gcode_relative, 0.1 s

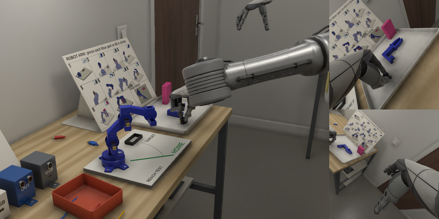R 498 -361 301, 0 0 -100, 96 29 0, 104, tips 9 -10 133, 25 112 135, 6 113 135, -11 113 131. L 592 150 29, 0 0 -100, -96 28 0, 0, tips 17 -38 133, 18 -59 135, 7 -47 76, -11 -44 67. Camera 52 1268 545, 45 -81 -36, -87 -48 0

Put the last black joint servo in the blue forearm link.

T2 G91 G1 X0.0 Y0.0 Z0.0 A0.0 B0.0 C0.0 S0.2
T2 M100 (middle) 0.0 -0.1 -1.6
T2 M100 (ring) 0.0 0.0 -1.6
